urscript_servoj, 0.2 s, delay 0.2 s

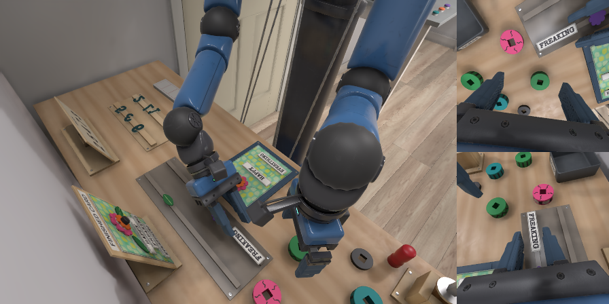R joints -31 21 65 42 -61 114, 508 194 62, 8 73 -68, 99 -10 0, 34. L joints 13 11 103 0 -113 123, 481 310 119, 1 0 -100, -69 -73 0, 94. Torso joints 715. Camera 709 342 556, -50 -44 -74, -68 73 3
servoj([-0.5423, 0.3696, 1.1281, 0.7319, -1.0610, 1.9929]) # right
rq_move(163) # right
servoj([0.2320, 0.1881, 1.7906, 0.0016, -1.9717, 2.1545]) # left
rq_move(0) # left
set_torso([0.715])

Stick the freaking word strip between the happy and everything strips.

servoj([-0.5424, 0.3856, 1.0328, 0.7640, -1.0024, 1.9301]) # right
